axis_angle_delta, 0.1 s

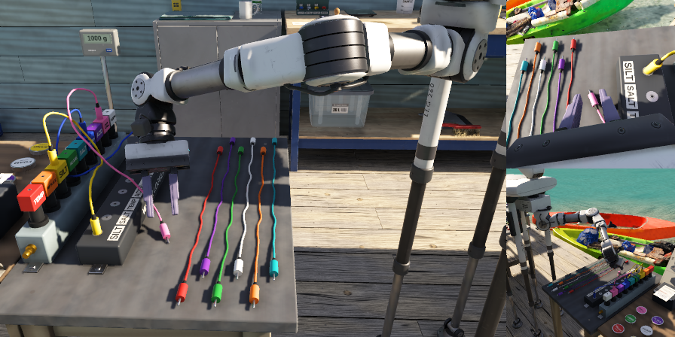R 824 23 55, 8 61 -79, 99 -13 0, 32. Base. Camera 862 699 479, -26 -85 -46, -95 30 -1

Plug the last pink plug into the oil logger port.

position: 0.1 -0.2 -0.5; rotation: 0.00 0.00 1.00 4.2; gripper: 2.8
base: 0.0 0.0 0.0
